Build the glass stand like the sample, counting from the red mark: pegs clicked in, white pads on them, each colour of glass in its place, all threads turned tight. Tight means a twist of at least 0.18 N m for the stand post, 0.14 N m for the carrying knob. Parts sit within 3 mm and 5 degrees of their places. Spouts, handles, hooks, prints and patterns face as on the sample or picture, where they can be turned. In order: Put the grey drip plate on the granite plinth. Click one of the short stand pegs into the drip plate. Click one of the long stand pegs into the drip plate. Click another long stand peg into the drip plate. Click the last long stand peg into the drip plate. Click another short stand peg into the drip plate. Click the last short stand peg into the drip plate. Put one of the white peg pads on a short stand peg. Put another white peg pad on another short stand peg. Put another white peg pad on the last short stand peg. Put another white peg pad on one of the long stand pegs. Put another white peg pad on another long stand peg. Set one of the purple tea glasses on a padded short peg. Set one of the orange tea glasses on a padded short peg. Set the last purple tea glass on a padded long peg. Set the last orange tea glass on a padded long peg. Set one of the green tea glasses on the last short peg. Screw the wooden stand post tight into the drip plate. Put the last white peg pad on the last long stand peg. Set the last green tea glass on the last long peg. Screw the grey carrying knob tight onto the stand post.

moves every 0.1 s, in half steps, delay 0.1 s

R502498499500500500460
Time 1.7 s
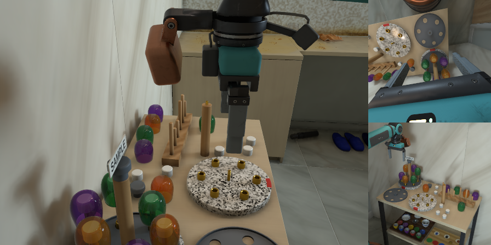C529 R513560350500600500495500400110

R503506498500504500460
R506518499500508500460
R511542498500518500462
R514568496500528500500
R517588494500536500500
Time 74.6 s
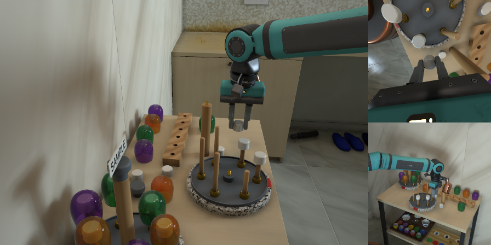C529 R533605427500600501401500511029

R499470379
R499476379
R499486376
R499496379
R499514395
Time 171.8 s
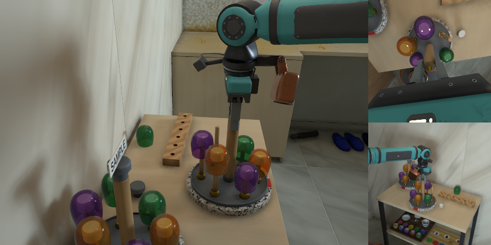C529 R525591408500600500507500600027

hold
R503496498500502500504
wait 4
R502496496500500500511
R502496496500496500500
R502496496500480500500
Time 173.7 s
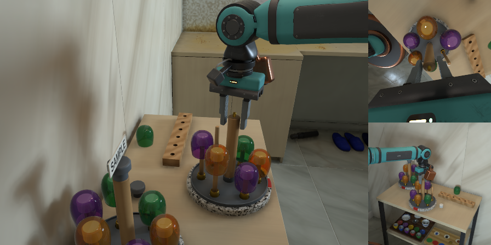C529 R525591408500600500403500523038

R503496498500430500500
R502498499500460500500
R502498499500482500484
hold
R502496499500504500500
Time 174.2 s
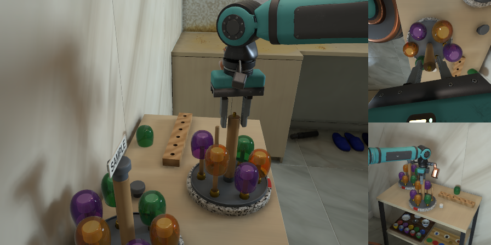C529 R525591408500600500400500490027

R502496499500524500500
R502496499500550500500
R501496497501584502493
R501498497500608500504
R501498497500624500500
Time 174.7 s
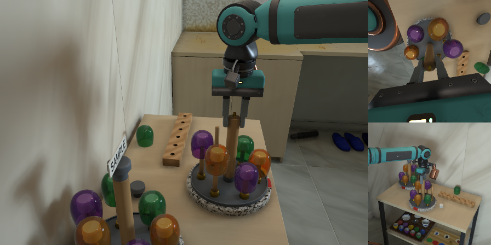C529 R525591408500600500403500524028

R502498499500630500500
R502498499500632500500
R502498499500628500500
R502496499500610500500
R503496498500586500500
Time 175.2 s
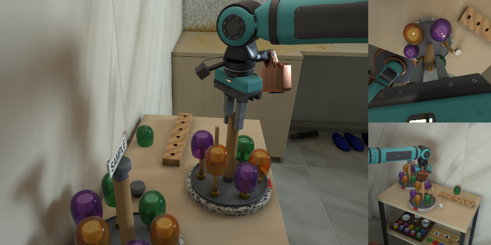C529 R525591408500600500466500594028

R503496498500562500500
R503498498500542500500
R502498496500528500500
R501498497500518500500
R501498497500510500500
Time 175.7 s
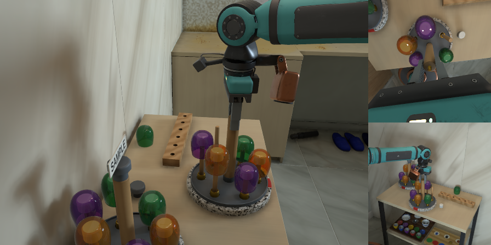C529 R525591408500600500505500600027

hold
hold
R502498496500502500511
hold
hold
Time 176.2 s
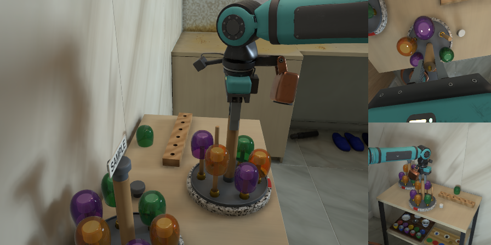C529 R525591408500600500508500600038

R502496499
R502494499
R502484499
R502468499
R503444501500498500500
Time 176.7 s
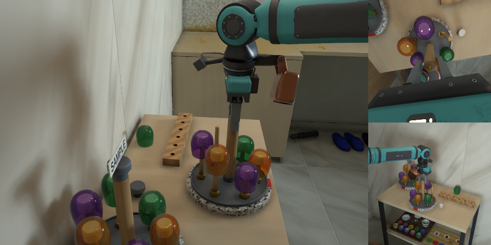C529 R525589408500600500508500600038

R503428505500494500500
R500434523500486500500
R499456548500478500506
R498490577500470500500
R497520598500464500500
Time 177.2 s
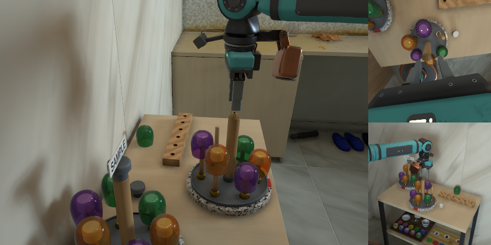C529 R525577414500600500498500600044

R498544607500460500500
R496562605500458500500
R497578591501458502500
R498592577503458501500
R499604559503458501500
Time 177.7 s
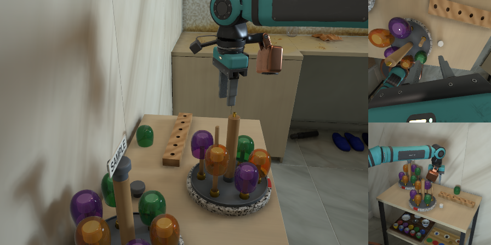C529 R523590436500600499467501594044

R499612545503458501500
R500618531502458499500
R501616521502460499500
R501608513500464500500
R501592506501470502500
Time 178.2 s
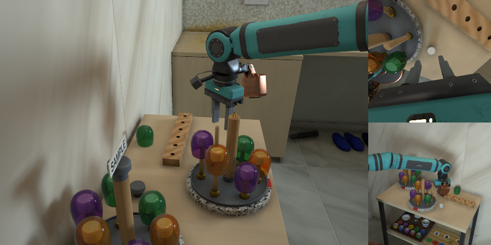C529 R523616445501600500438501579044

R503566501501478502500
R502542499501484502500
R503520498
hold
hold
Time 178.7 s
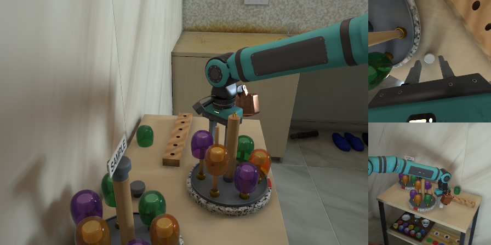C529 R523628446500600500428500569044

hold
R502510499
R502524499502500499500
R502536499
R501534497
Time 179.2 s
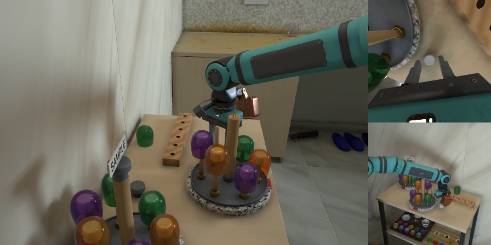C529 R523632446500600500428500569044

R502522499500500500500
R502510499500500500479
hold
hold
hold
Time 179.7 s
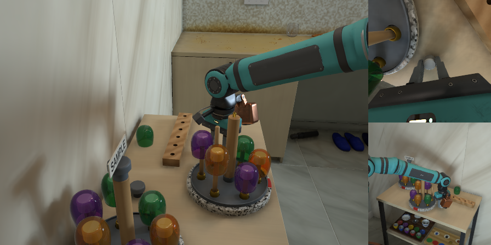C529 R523635446500600500428500569029

R501496497
R501484497500498500493
R501468497500496500504
R502438496500492500500
R501410494500488500500
R500388488500486500500
R496380482500484500500
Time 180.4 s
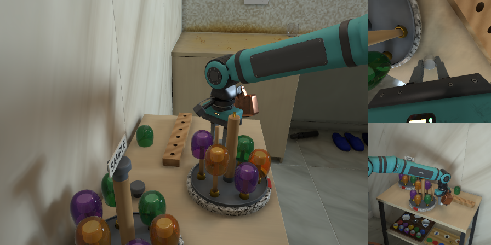C529 R523624445500600500424500565029

R494380471500484500500
R491384459500482500500
R487398437500484500500
R484418423498484501500
R484446421498486501500
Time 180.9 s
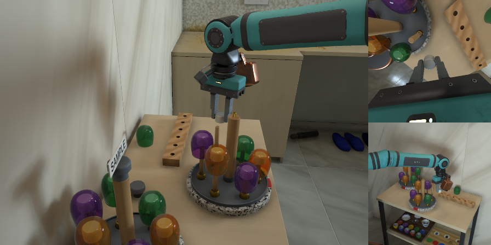C529 R521599437501600501416500555029

R485472429498488501500
R490498452500492500500
R495512473500494500500
R500514488
hold
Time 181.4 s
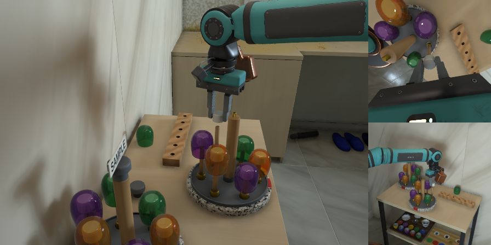C529 R518596425500600500412500548029

hold
hold
R502502499
R502510499
R502518499
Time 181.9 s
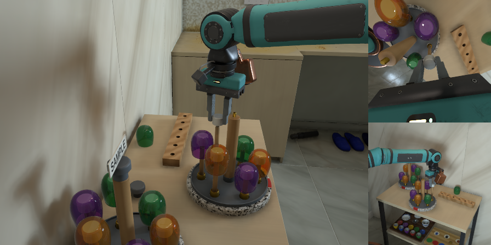C529 R518598425500600500412500548029

R502520499
R502520499
R502522499
R503522498
R502522499
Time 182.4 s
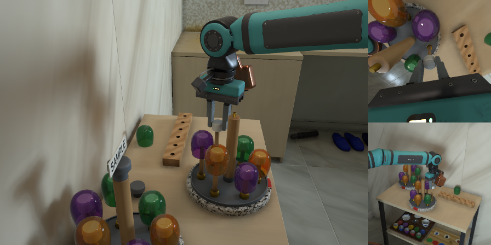C529 R518603425500600500412500548029

R502516499
hold
R502506499
R502500499
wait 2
R503500498500500500511
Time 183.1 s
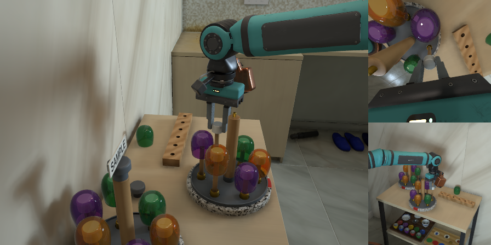C529 R518603425500600500412500548029

hold
hold
hold
R501492497
R501482497
R500466500
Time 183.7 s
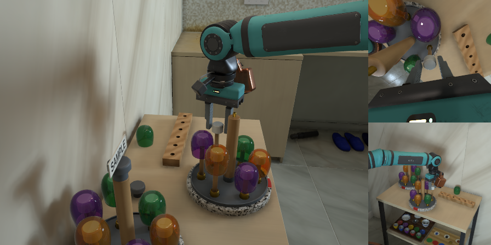C529 R518602425500600500412500548040

R493452504498500501500
R480446513497498502500
R451462530491496505500
R424484549490494506534
R407510562488494507500
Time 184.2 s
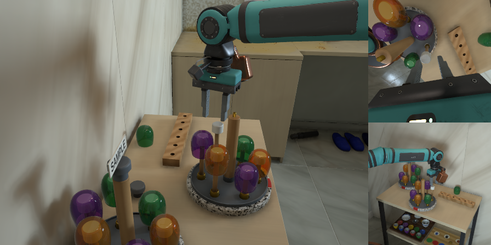C529 R510594430498600496411500546040

R400524566486494508500
R400534566486494508500
R401538565486494508500
R401540565485494507500
R401540565485494507500
